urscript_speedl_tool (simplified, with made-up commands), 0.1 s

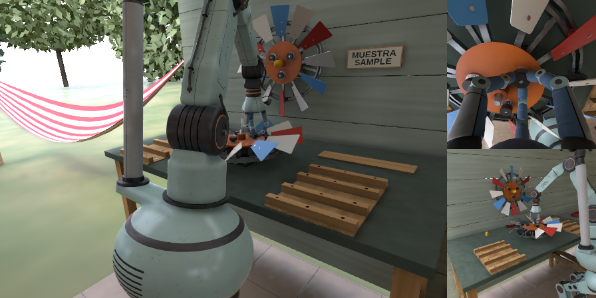R 107 285 1069, 0 100 1, 18 1 -98, 21, tips 0 -19 146, 17 8 146, -14 11 145. Base. Camera 390, -2 31 95, 100 6 0

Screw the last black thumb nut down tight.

speedl(in_tool([0.000, 0.000, 0.000, 0.00, 0.00, 0.00]), a=5)
rq_move(214)
set_thumb([0.000, -0.012, 0.001])
set_index([0.022, 0.020, 0.001])
set_middle([-0.030, 0.012, 0.001])
set_base([0.000, 0.000, 0.00])
